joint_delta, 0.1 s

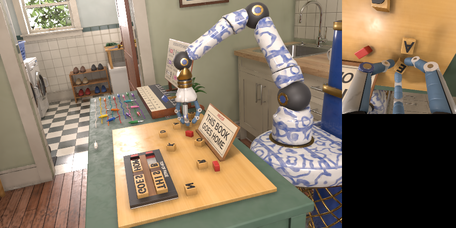R joints 79 29 63 111 -28 59 109, 398 -184 39, 1 5 -100, -38 -92 -5, 28, tips 0 -20 145, 21 10 146, -21 10 146. Torso joints 413. Base. Camera 645 862 480, -16 -92 -35, -97 21 -11

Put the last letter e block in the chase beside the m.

R512499523489500523494485t500500500i494499498m506499498 B500500500
